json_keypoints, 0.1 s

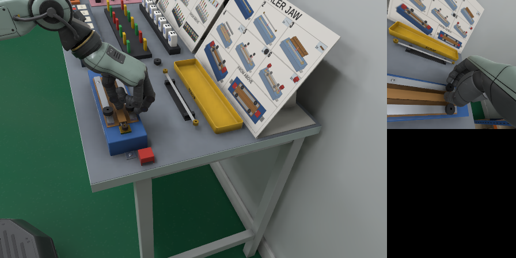R 579 -111 876, 0 0 -100, 85 -53 0, 26, tips 19 34 149, 31 79 150, 8 79 150, -13 48 80. Base. Camera 375 -690 1361, 42 61 -68, 86 -51 7
{"arm": {"points": [578.9, -111.2, 996.2, 559.4, -98.6, 876.3, 598.5, -123.0, 876.2], "thumb": [19.3, 33.7, 148.5], "index": [31.1, 78.9, 149.8], "middle": [8.1, 78.9, 149.7], "ring": [-13.3, 48.3, 79.5]}, "base": [0.0, 0.0, 0.000]}

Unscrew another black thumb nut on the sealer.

{"arm": {"points": [579.8, -110.8, 996.1, 564.0, -93.9, 876.2, 595.8, -126.9, 876.1], "thumb": [19.4, 33.6, 148.5], "index": [31.1, 79.5, 149.8], "middle": [8.1, 78.8, 149.7], "ring": [-13.3, 48.1, 78.9]}, "base": [-0.2, 0.0, 0.000]}
